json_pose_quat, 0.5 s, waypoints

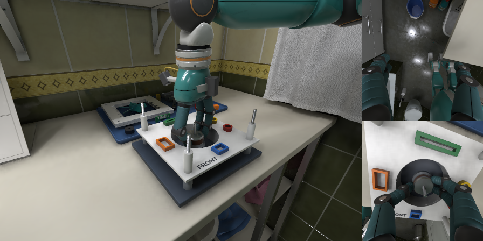R 358 -305 784, 2 -8 -100, 14 -99 8, 31, tips 0 -24 145, 12 25 146, -12 24 146. L 382 269 968, 0 0 -100, 0 -100 0, 126, tips 0 75 145, 12 -74 147, -12 -74 147. Base. Head -46 26. Camera 164 -66 969, 63 -64 -44, -72 -70 0
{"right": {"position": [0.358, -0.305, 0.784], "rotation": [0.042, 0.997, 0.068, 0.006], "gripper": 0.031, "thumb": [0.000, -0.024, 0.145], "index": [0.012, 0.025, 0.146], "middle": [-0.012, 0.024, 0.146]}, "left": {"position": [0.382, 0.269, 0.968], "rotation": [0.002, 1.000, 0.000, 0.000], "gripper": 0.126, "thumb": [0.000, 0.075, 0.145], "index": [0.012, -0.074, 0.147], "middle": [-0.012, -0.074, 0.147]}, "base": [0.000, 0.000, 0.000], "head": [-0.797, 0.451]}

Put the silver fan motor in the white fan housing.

{"right": {"position": [0.358, -0.305, 0.779], "gripper": 0.041, "thumb": [0.000, -0.030, 0.145], "index": [0.012, 0.029, 0.146], "middle": [-0.012, 0.030, 0.147]}}
